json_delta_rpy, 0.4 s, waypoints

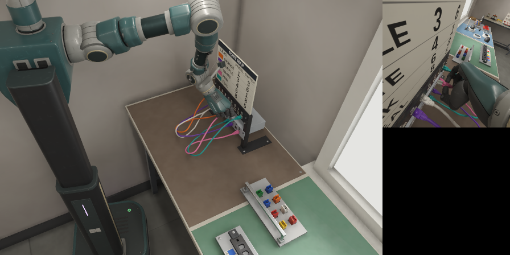R 79 -624 980, 16 -34 -93, -92 -39 -1, 2, tips 18 35 106, 19 59 108, 6 45 62, -10 42 56, -22 42 51. Base. Camera -835 -306 1908, 67 -12 -73, -18 -98 0

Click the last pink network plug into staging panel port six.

{"arm": {"position": {"x": -0.4, "y": -0.2, "z": 0.0}, "grip": 0.00, "thumb": {"thumb_x": 3.8, "thumb_y": 20.0, "thumb_z": -13.0}, "index": {"index_x": 3.5, "index_y": -18.5, "index_z": -12.8}, "middle": {"middle_x": 0.0, "middle_y": -0.8, "middle_z": 0.5}, "ring": {"ring_x": 0.0, "ring_y": 0.8, "ring_z": 0.0}, "little": {"little_x": 0.8, "little_y": -0.9, "little_z": 0.5}}, "base": {"forward": 0.0, "left": -0.1, "turn_left": 0.0}}
